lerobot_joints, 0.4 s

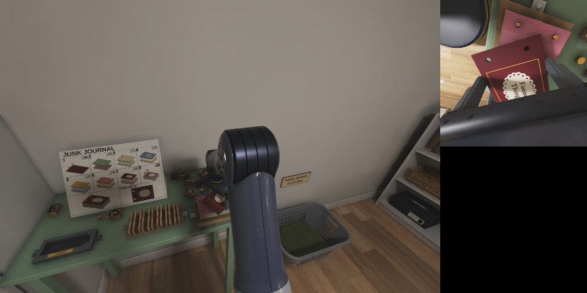R joints 10 37 85 0 58 54, 520 -76 90, 0 0 -100, 89 45 0, 104. Torso joints 498. Base. Camera 24 118 696, 78 -33 -53, -39 -92 0
{"j1.pos": 9.5, "j2.pos": 36.6, "j3.pos": 84.7, "j4.pos": 0.2, "j5.pos": 58.4, "j6.pos": 53.8, "grip.pos": 94, "t1.pos": 498.4, "forward.pos": 0.0, "left.pos": 0.0, "turn_left.pos": 0.0}

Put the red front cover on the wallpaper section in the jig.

{"j1.pos": 7.5, "j2.pos": 38.4, "j3.pos": 81.8, "j4.pos": 0.1, "j5.pos": 59.4, "j6.pos": 87.1, "grip.pos": 84, "t1.pos": 498.5, "forward.pos": 0.0, "left.pos": -0.1, "turn_left.pos": 0.0}
